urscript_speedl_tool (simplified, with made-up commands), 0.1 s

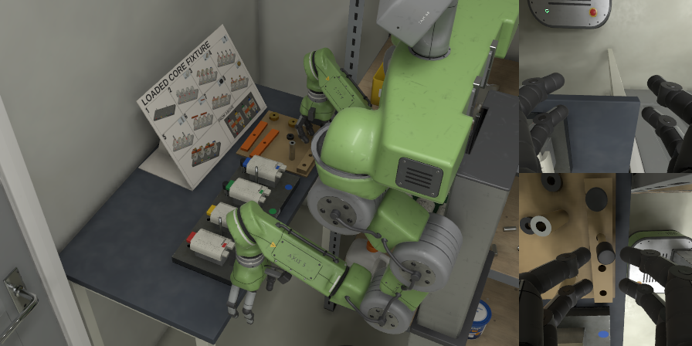R 139 1286 1447, 0 100 -1, 89 0 -45, 28, tips 19 -21 147, 18 22 146, -18 22 147, -18 -22 147. L -38 1252 870, 0 100 -1, -45 0 -90, 80, tips 19 48 146, 18 -48 146, -18 -48 146, -18 48 147. Base. Camera 1355, -1 70 71, 100 2 0

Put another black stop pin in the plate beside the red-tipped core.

right: speedl(in_tool([-0.004, -0.003, 0.011, 0.00, 0.00, 0.00]), a=5)
right: rq_move(217)
right: set_thumb([0.000, 0.015, 0.000])
right: set_index([0.000, -0.016, 0.000])
right: set_middle([0.000, -0.015, 0.000])
right: set_ring([0.000, 0.015, 0.000])
left: speedl(in_tool([0.000, 0.000, 0.000, 0.00, 0.00, 0.00]), a=5)
left: rq_move(93)
left: set_thumb([0.000, 0.000, 0.000])
left: set_index([0.000, 0.000, 0.000])
left: set_middle([0.000, 0.000, 0.000])
left: set_ring([0.000, 0.000, 0.000])
set_base([0.000, 0.000, 0.00])
